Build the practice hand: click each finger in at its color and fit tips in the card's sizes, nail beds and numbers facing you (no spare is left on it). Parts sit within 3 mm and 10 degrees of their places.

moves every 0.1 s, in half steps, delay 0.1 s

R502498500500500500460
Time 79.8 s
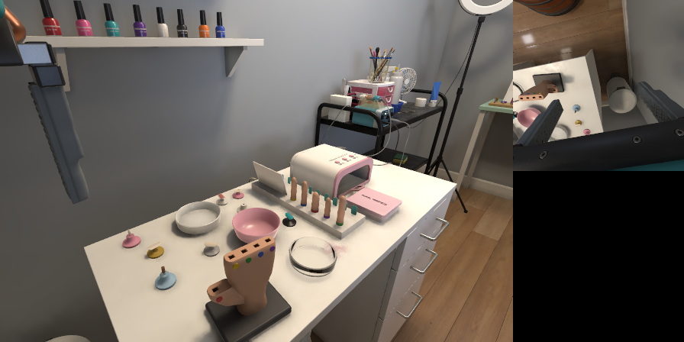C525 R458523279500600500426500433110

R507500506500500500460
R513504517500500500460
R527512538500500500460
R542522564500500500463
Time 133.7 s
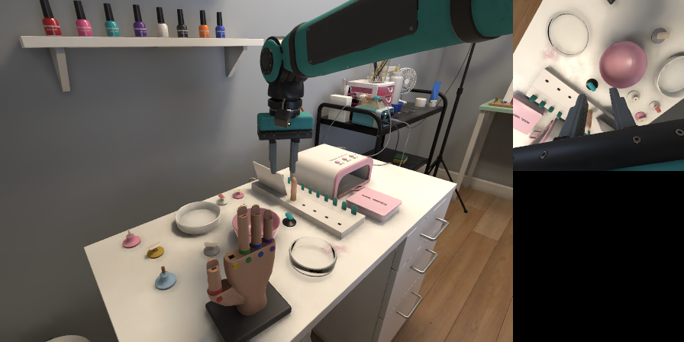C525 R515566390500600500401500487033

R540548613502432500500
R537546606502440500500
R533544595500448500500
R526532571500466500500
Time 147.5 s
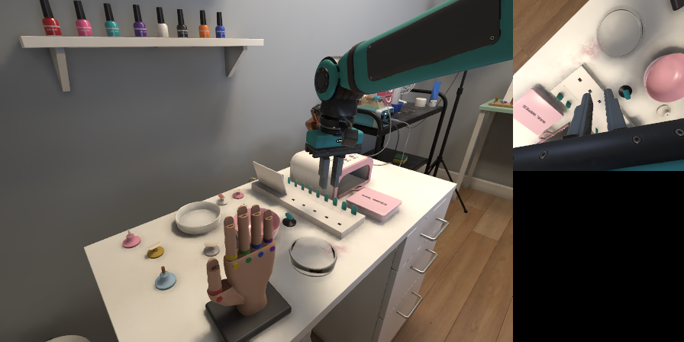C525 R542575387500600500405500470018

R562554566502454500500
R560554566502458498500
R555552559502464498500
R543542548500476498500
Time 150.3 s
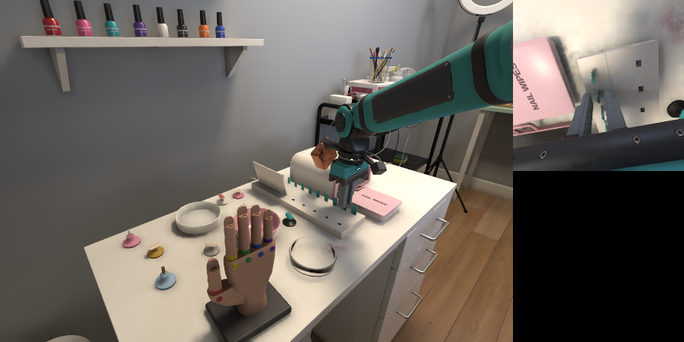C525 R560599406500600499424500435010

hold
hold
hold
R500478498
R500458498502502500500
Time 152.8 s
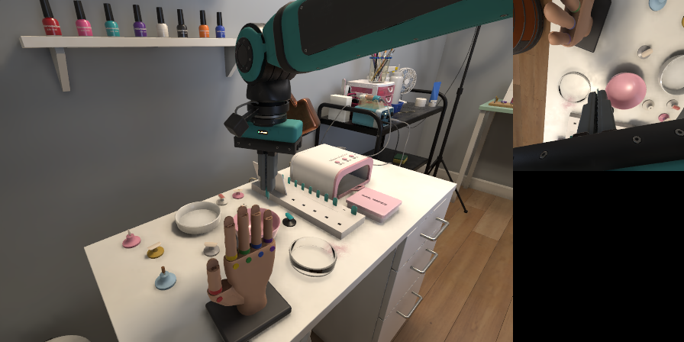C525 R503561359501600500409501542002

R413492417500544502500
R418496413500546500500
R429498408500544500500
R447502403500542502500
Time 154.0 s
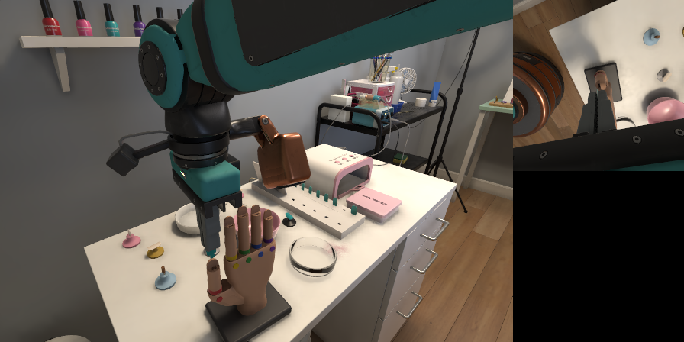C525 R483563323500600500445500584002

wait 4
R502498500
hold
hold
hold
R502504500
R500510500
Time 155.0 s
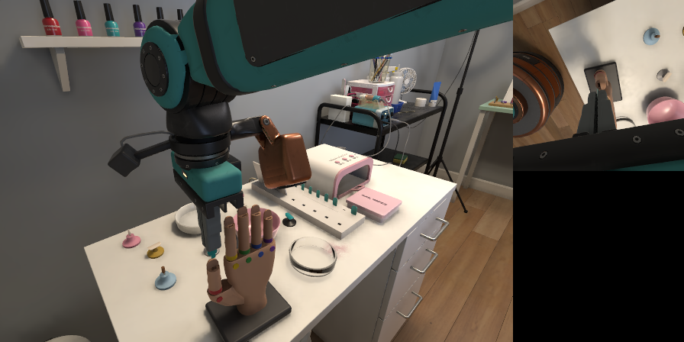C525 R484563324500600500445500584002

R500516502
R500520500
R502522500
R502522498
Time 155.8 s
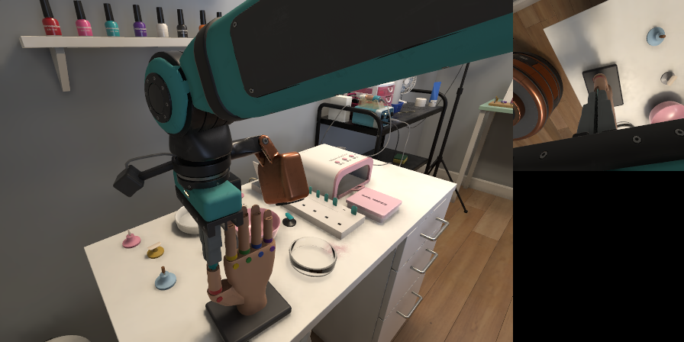C525 R483570324500600500445500584002

hold
hold
R502498498500500500516
hold
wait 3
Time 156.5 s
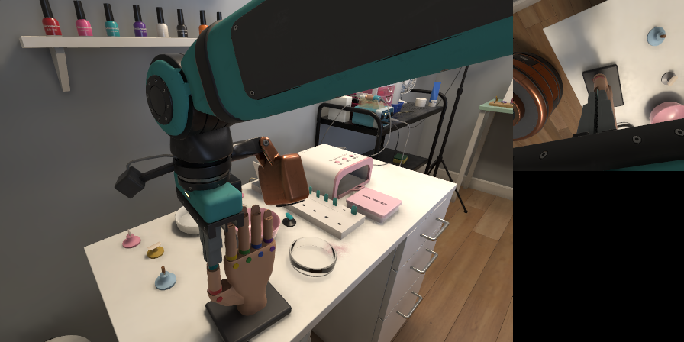C525 R483570324500600500445500584002

hold
R500498500
hold
hold
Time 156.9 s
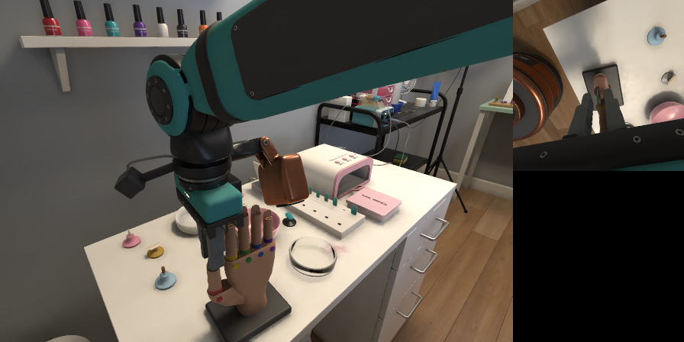C525 R483570324500600500445500584018

hold
hold
hold
R502498498
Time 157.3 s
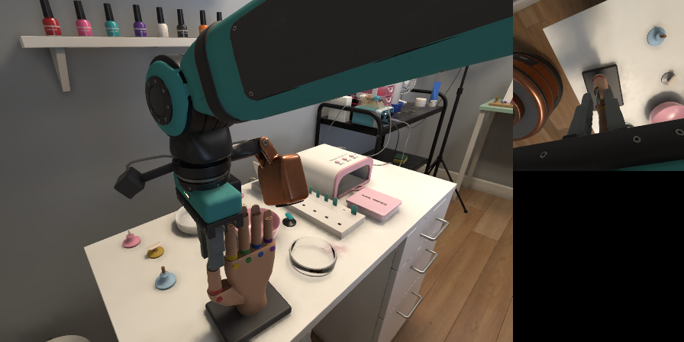C525 R483570324500600500445500584018

hold
R502496498
R502486498
R500468498
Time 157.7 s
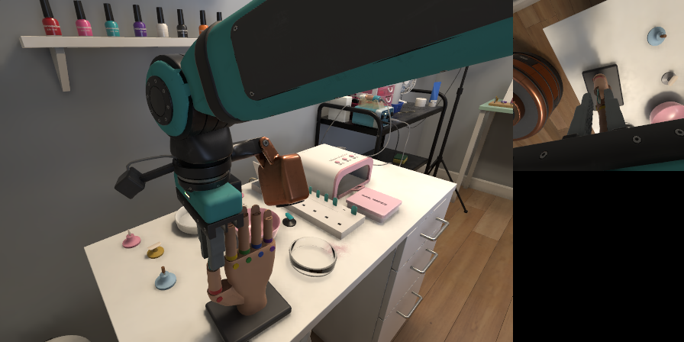C525 R483570324500600500445500584018

R500440500500494500500
R502412502500488500500
R503390507500478500500
R506378511500470500500
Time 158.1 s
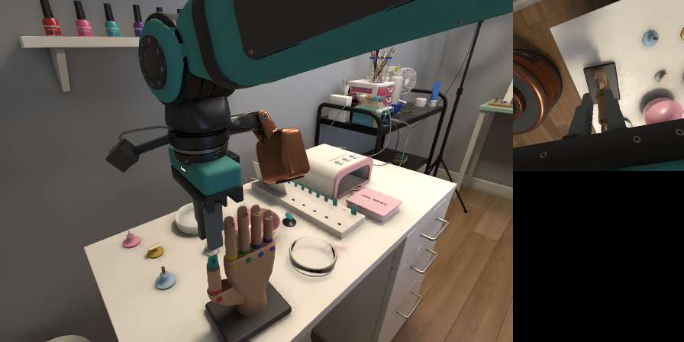C525 R483559324500600500441500581018

R508388522500468500500
R510406533500470500500
R513442546500474500500
R516476559500478500500
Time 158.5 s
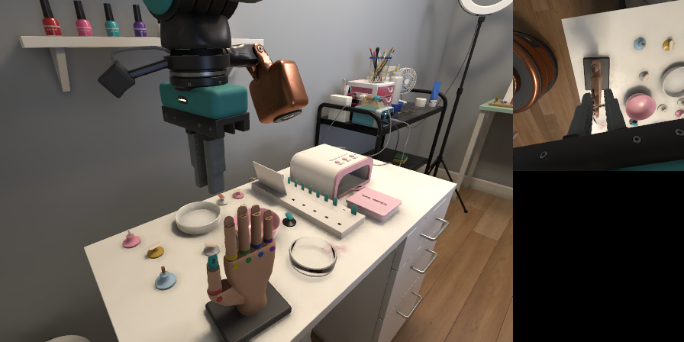C525 R484541329500600500427500569018

R521506578500474500500
R525524595500470500500
R529534608500466500500
R529538616500464500500
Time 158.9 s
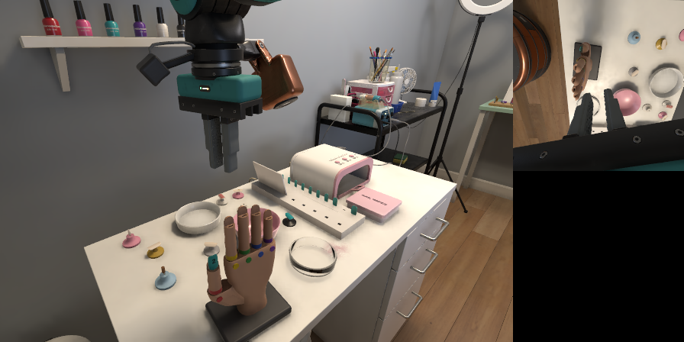C525 R488542343500600499417501555018

R530540619502462500500
R530540619502462500500
R530540619502462500500
R530538619502462500500
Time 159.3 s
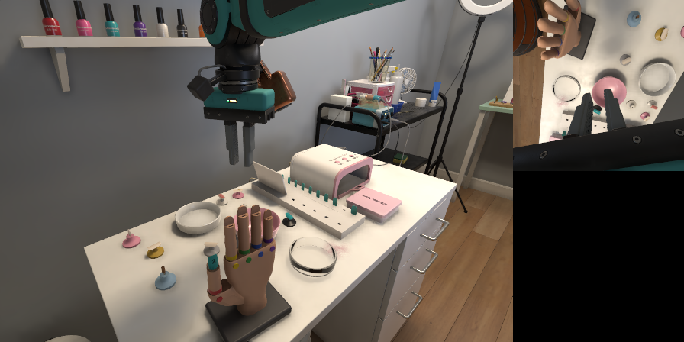C525 R493549364500600499406500534018

R530540619502462500500
R530538619502464500500
R528538618500464500500
R528538618500462500500
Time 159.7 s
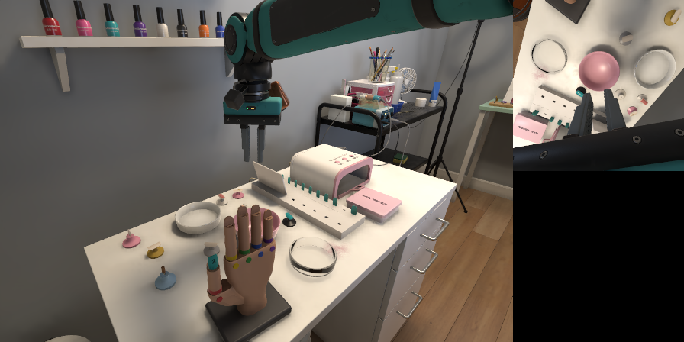C525 R499557386500600500401500512018

R528540618500462500500
R530540619502462500500
R530540619502462500500
R528538618502462500500
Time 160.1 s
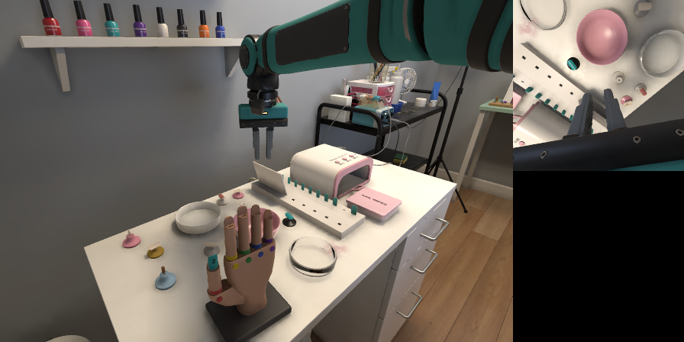C525 R504564407500600499401500488018

R529538616502462500500
R529538616502464500500
R529540616502464500500
R529544616500462500500
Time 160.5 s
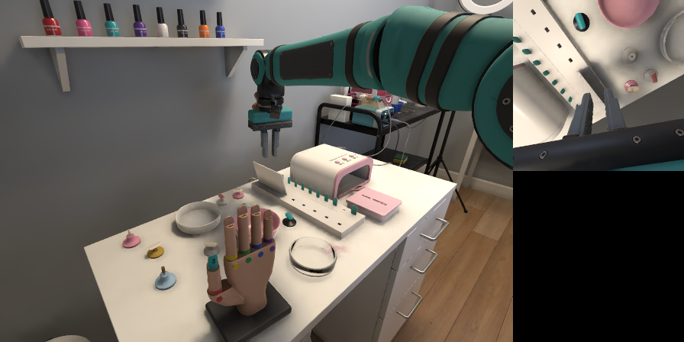C525 R509571429500600500406500465018

R527550614500462500500
R526556610500462500500
R523562595502466500500
R521564578502472500500
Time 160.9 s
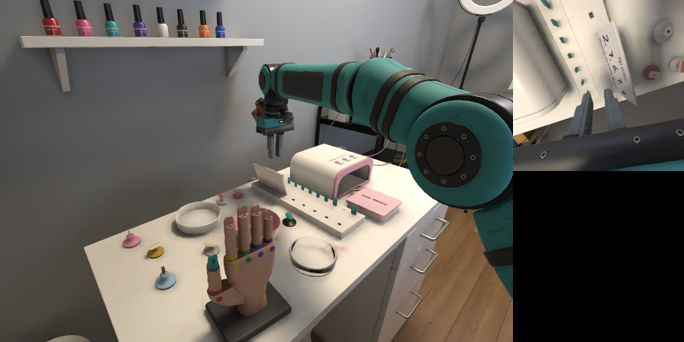C525 R514581449500600499417500444018

R513556548502482500500
R505542524
R501522506
hold
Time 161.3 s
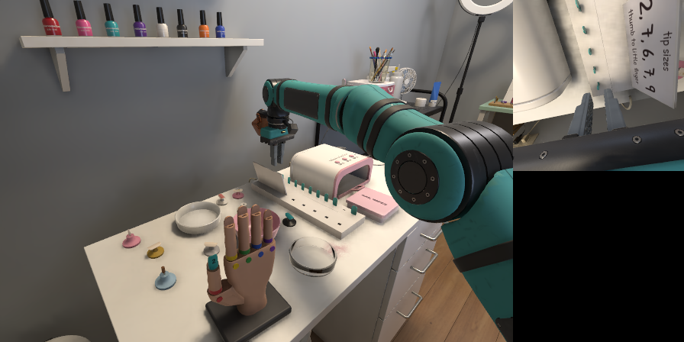C525 R517591458500600500424500436018

R500500498
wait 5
R499496496
hold
hold
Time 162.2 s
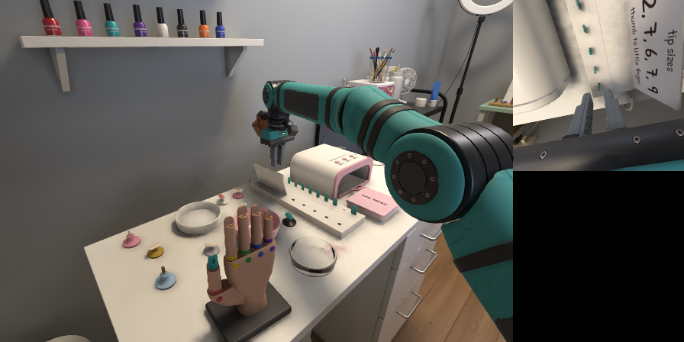C525 R517592458500600500423500436018

hold
R500504498
R500512498
R498526498
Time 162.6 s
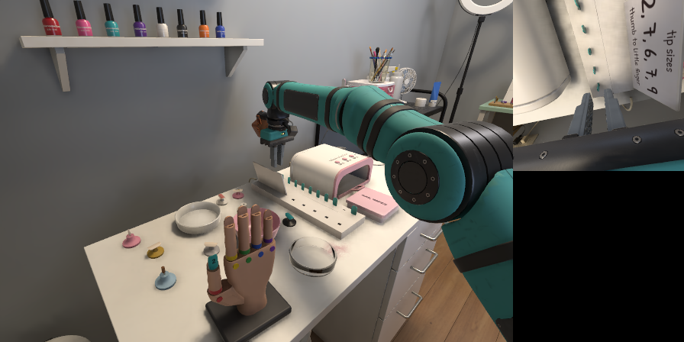C525 R516592458500600500423500436018

R498534498
R498532498
R500524498
R501512496
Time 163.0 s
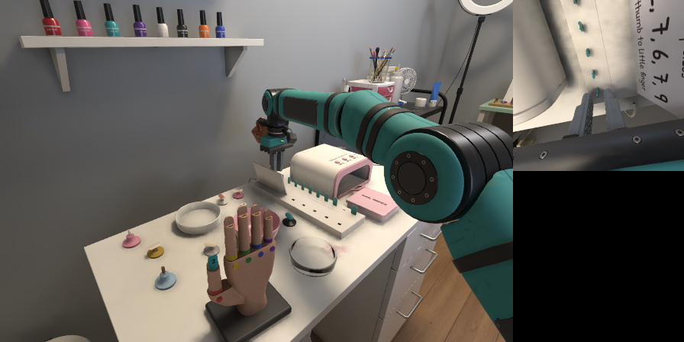C525 R516598458500600500423500436018

hold
hold
hold
R500498498500500500482
hold
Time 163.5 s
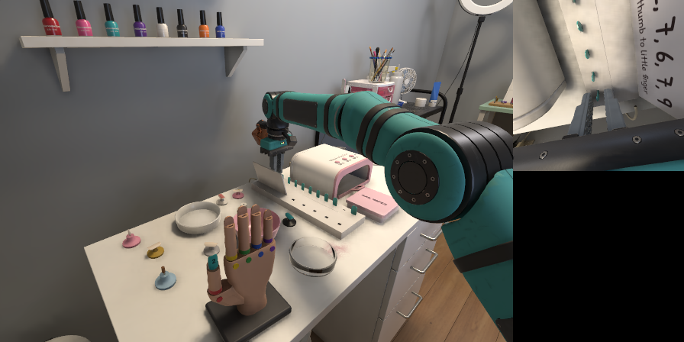C525 R516600458500600500423500436018

hold
R500496498
hold
hold
R500478498
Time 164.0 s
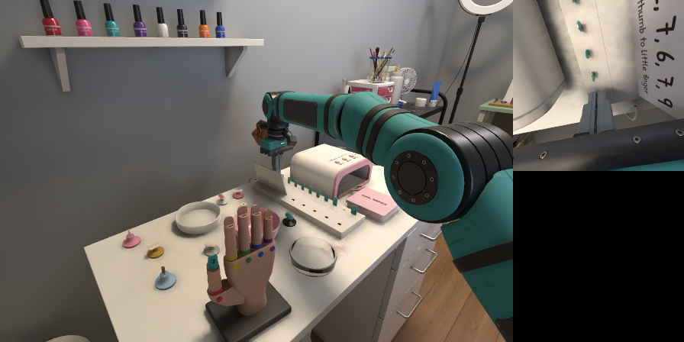C525 R516600458500600500423500436001

R501458496
R500432488500508500500
R499420473500516500500
R500414449500528500500
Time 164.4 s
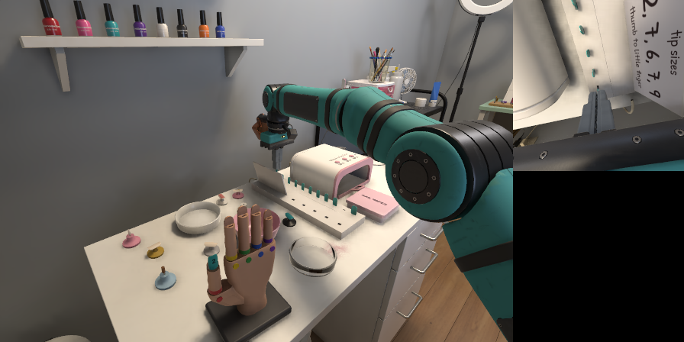C525 R516592457500600500422500438001

R501416427500536500500
R501422408500542500500
R501432398500544500500
R500442392500544498500
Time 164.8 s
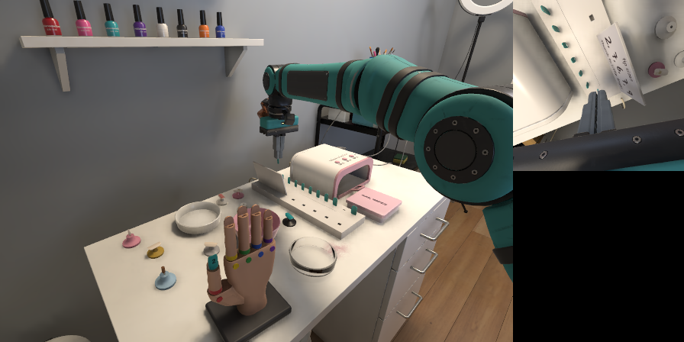C525 R516579445500600500410499456001

R501446390500544498500
R501452388500544500500
R501456386500544500500
R502458384500544500500
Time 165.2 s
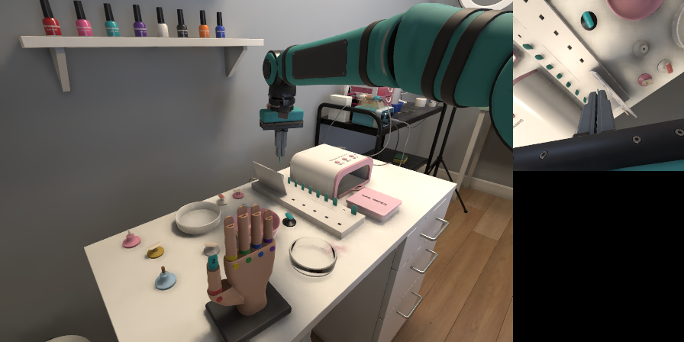C525 R516570425500600500401500483001

R502460384500544500500
R501462386500544500500
R502466384500544500500
R500466384498544500500
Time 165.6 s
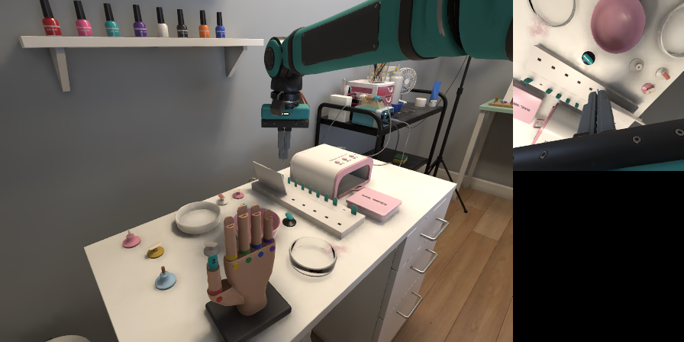C525 R517564405500600500401500510001

R500466382498544500500
R498468383500544500500
R496468383500544500500
R496470383500544500500
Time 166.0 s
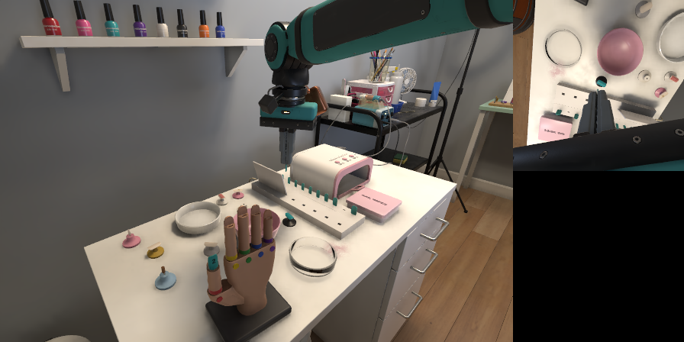C525 R516558384500600500407500537001

R494470382498544500500
R492472382498544500500
R488472383498544500500
R484476382500544500500
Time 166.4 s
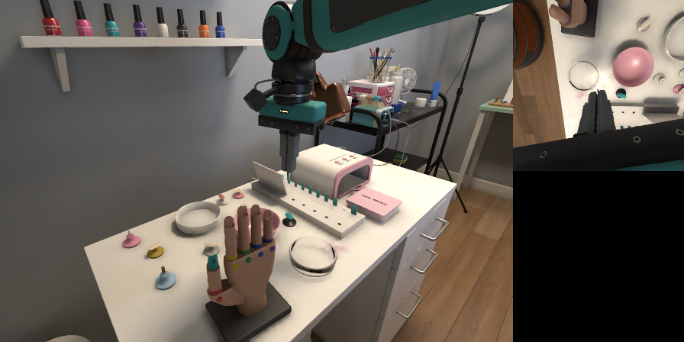C525 R515554364500600500421500561001

R477478385500542500500
R469484393500538500500
R460490406498534500500
R461498433498522500500
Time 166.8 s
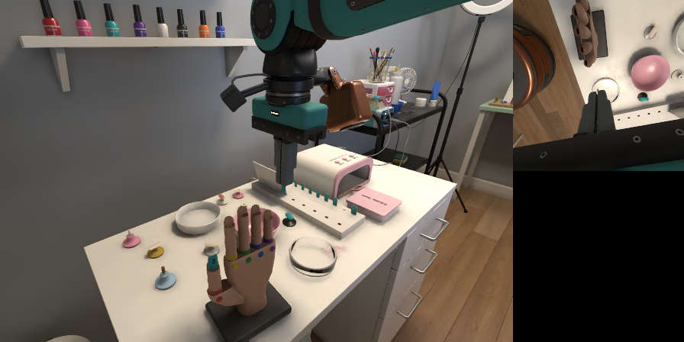C525 R510550344500600501439499579001

R468502459
R481502482
hold
R498498498
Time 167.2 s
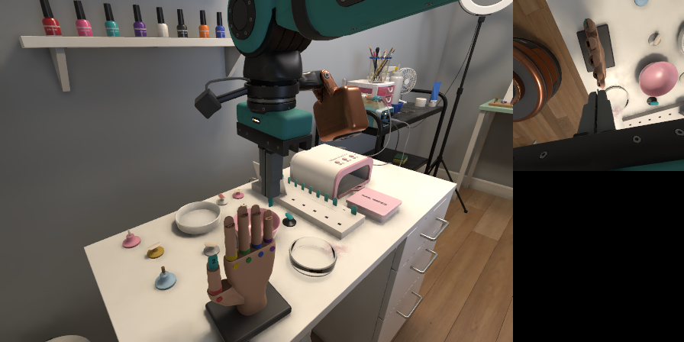C525 R505551337500600500445500583001

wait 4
R502498498
hold
hold
R502504500
R500512502
R500518502
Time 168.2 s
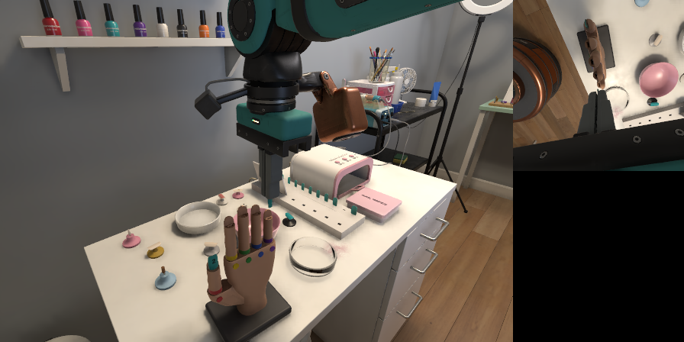C525 R505552337500600500445500583001

R500520500
R500520498
R500520498
R500518498
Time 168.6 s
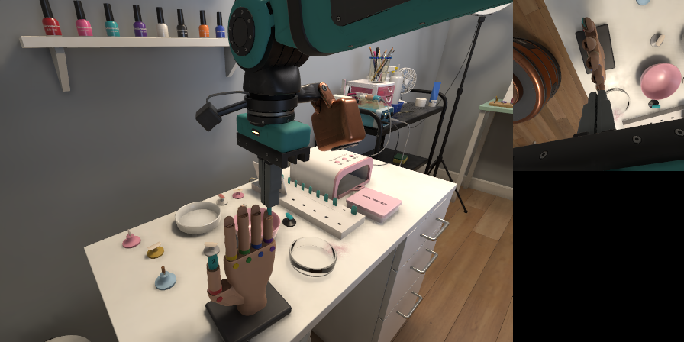C525 R504555338500600500445500583001

R502516498
hold
hold
hold
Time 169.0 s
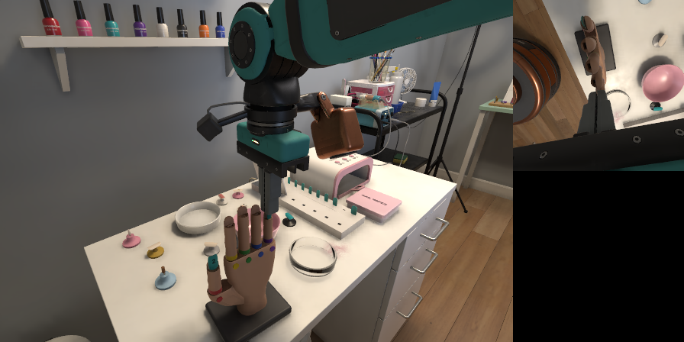C525 R504558338500600500445500583001

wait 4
R502500498500500500517
hold
hold
R500500500
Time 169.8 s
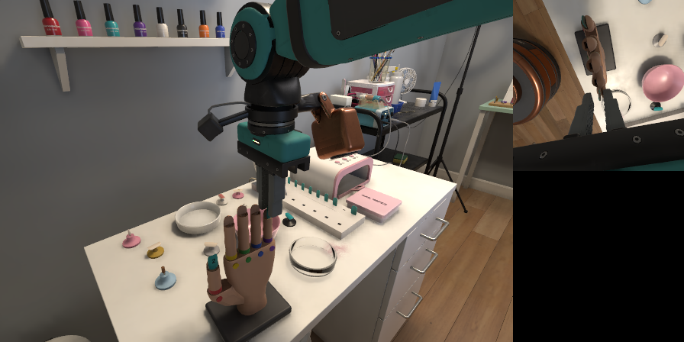C525 R505558338500600500445500583018

hold
hold
hold
hold
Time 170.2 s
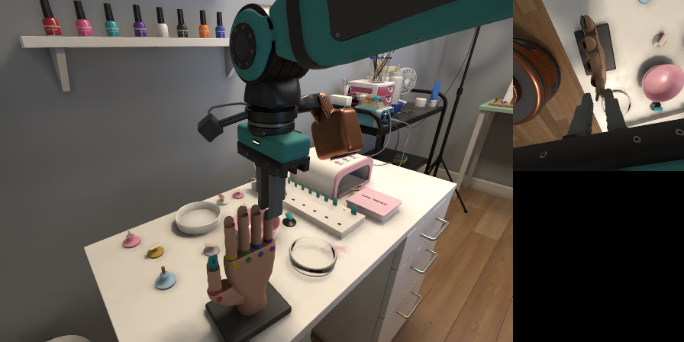C525 R505559338500600500445500583018

R500484498
R500472500
R501464504
R505468513500498500500
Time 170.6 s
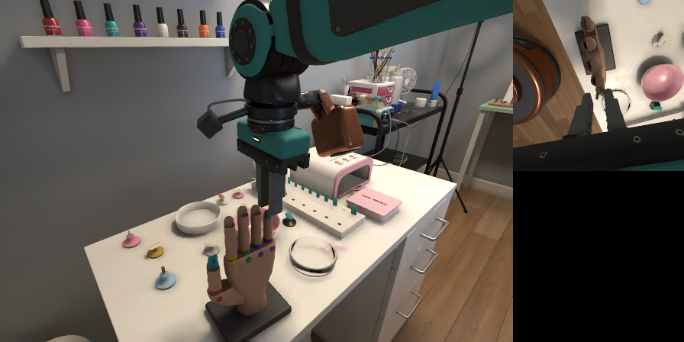C525 R505557338500600500445500583018

R511480535500488500500
R518494563500476500500
R524510591500462500500
R528520610500452500500
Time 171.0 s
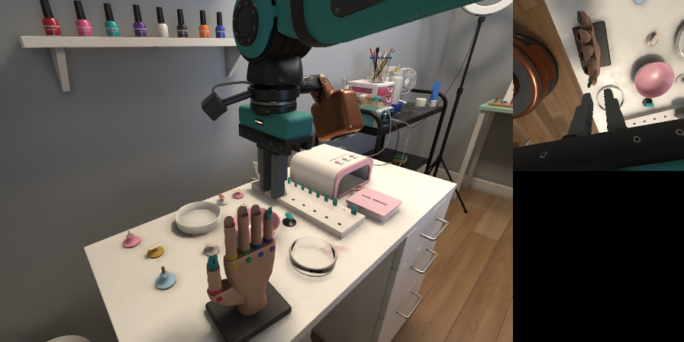C525 R506553343500600500439500580018

R532526619502444500500
R532530623502442500500
R532532621502442500500
R532536621502442500500
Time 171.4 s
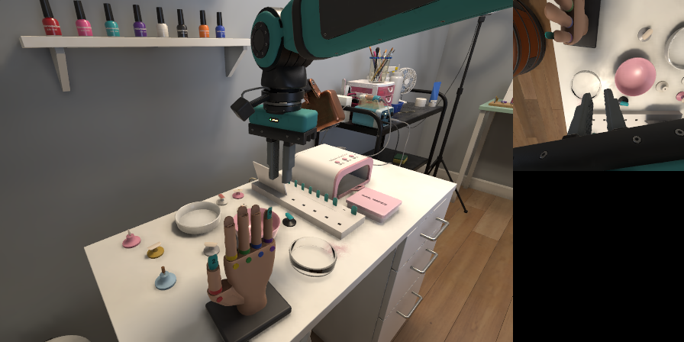C525 R511557364500600499417500556018

R532536621502442500500
R530536621502442500500
R530536621502442500500
R530538619502442500500
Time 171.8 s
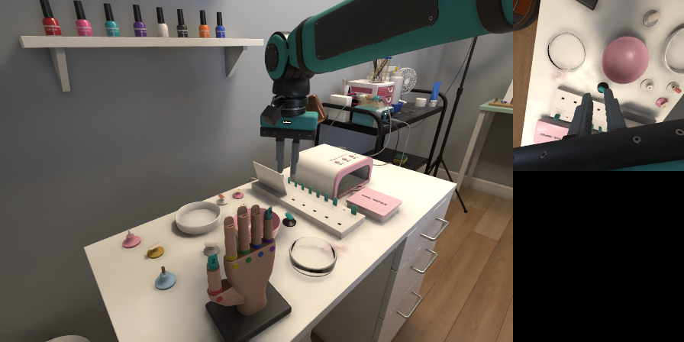C525 R517564386500600499403500523018

R530540619502442500500
R530540619502442500500
R528542618502442500500
R529544616502442500500
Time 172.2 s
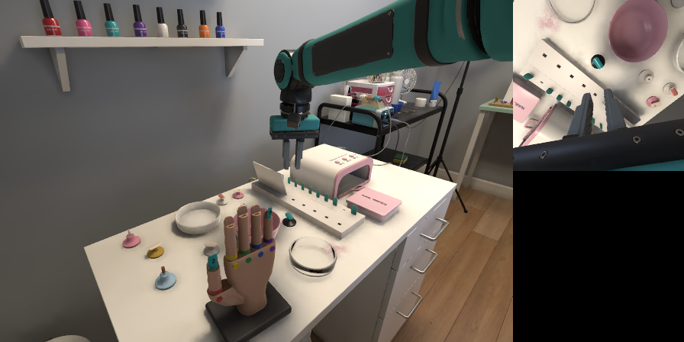C525 R522571407500600499401500487018

R529550614500442500500
R530554610500444500500
R526560599502448500500
R521560584502456500500
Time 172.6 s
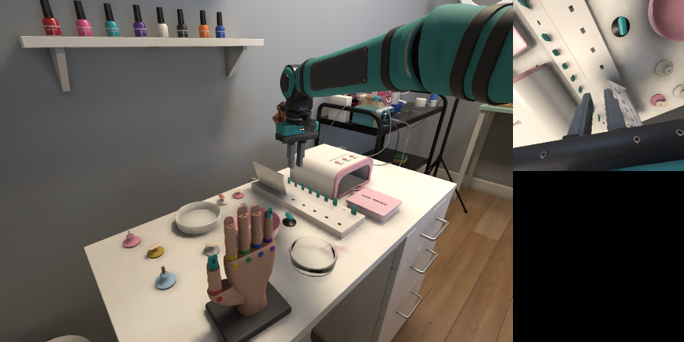C525 R528580428500600499412499453018

R513550556502472498500
R508538530502486498500
R504520509
R502506500
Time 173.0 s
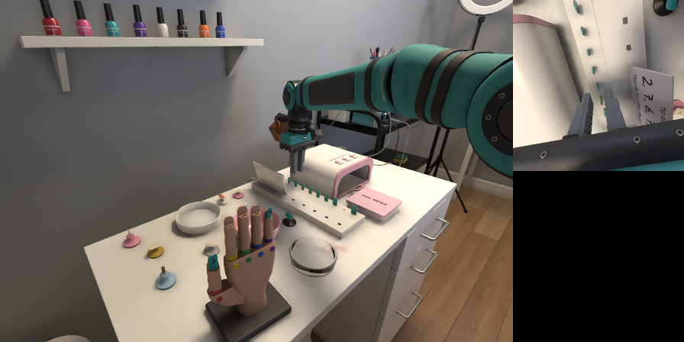C525 R531590441500600500423500436018

R500500498500500500500
hold
hold
R498502498
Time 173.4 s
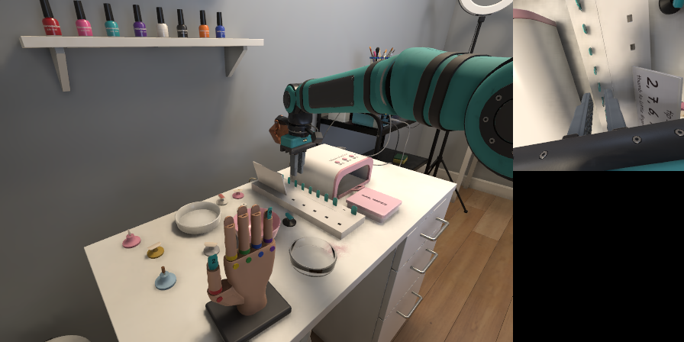C525 R531592441500600500423500436018

R498510498
R498524498
R499534496
R499532496
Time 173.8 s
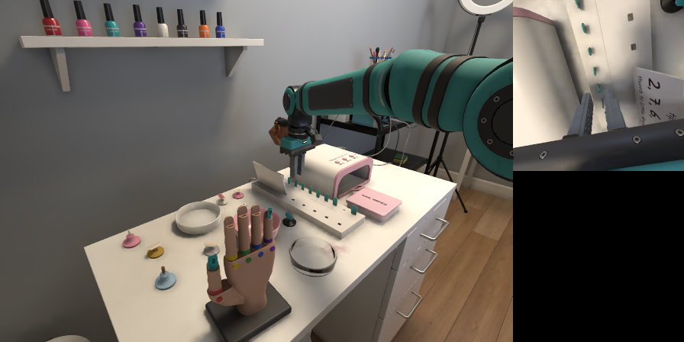C525 R531594441500600500423500436018

R501524496
R500512498
hold
hold
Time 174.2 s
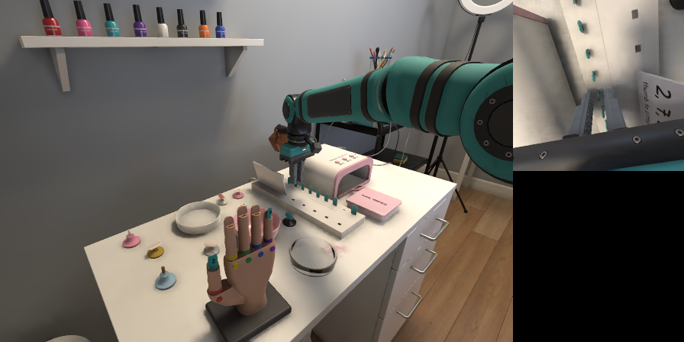C525 R531599441500600500423500436018

R500496498500500500482
hold
hold
hold
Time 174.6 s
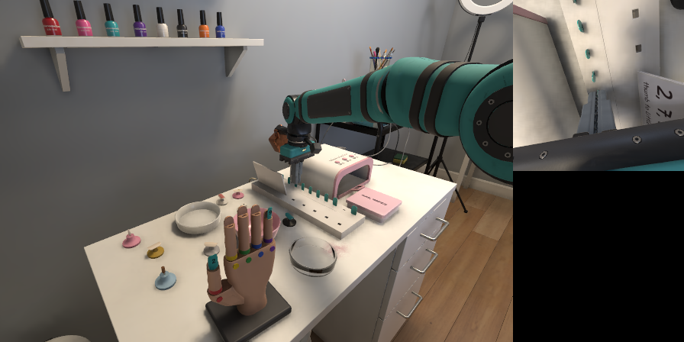C525 R531599441500600500423500436001

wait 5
R500494498
hold
hold
R501478496
R499458496502502500500
R497432487502508500500
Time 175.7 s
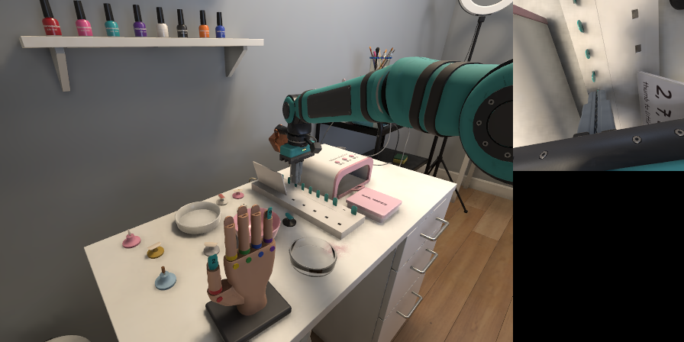C525 R531599441500600499423500436001

R493420476500516500500
R489416457500528500500
R484416439500538500500
R479424422500542500500
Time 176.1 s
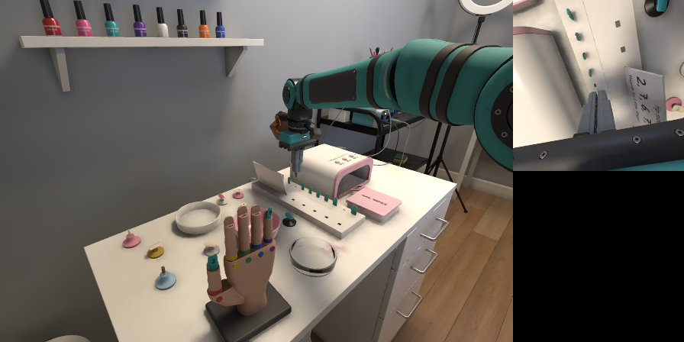C525 R530586437500600500418500443001

R475430413500544500500
R474440409500544500500
R475444407500544500500
R473450402500544500500
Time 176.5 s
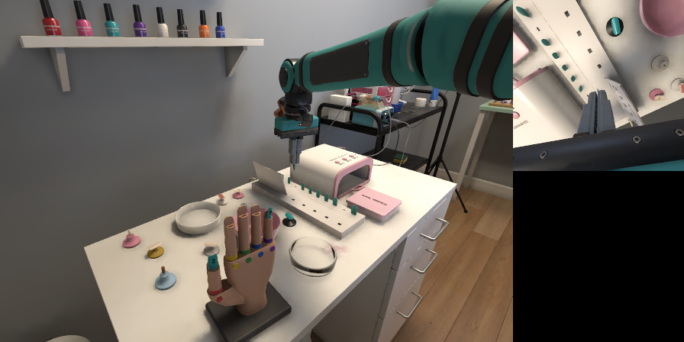C525 R526574423500600500406500467001

R472452400500544500500
R474454399500544500500
R472456398500544500500
R472460398498544500500
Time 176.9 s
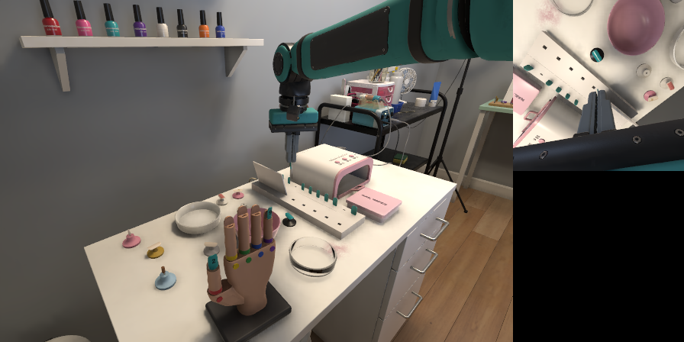C525 R521566406500600500400500494001

R472462398498544500500
R472462398498544500500
R472462398500544500500
R471464396500544500500
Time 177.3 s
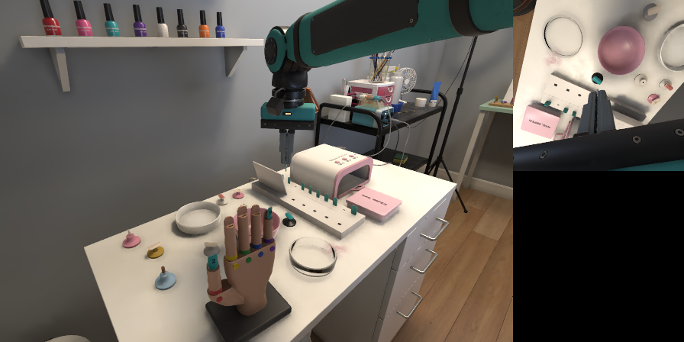C525 R516560388500600500402500521001

R473466396500544500500
R473466396500544500500
R472466398500544500500
R472466398500544500500
